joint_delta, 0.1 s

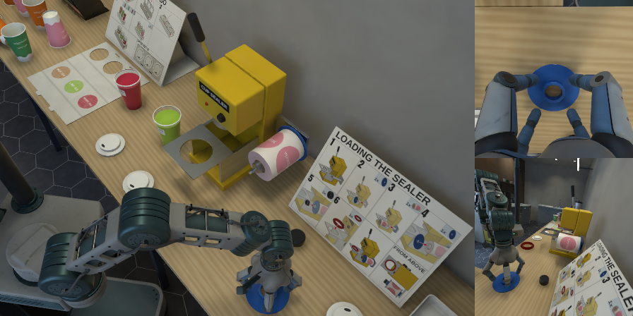R joints 26 -38 40 83 0 58 -81, 655 25 44, 0 0 -100, -6 100 0, 82, tips 0 -51 158, 51 0 158, 0 51 157, -51 0 158. Torso joints 588. Base. Camera 624 -417 1150, -8 61 -79, 99 14 1

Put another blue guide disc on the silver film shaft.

R500500509502500489500485t500512500i488500500m500488500r512500500 B500500500
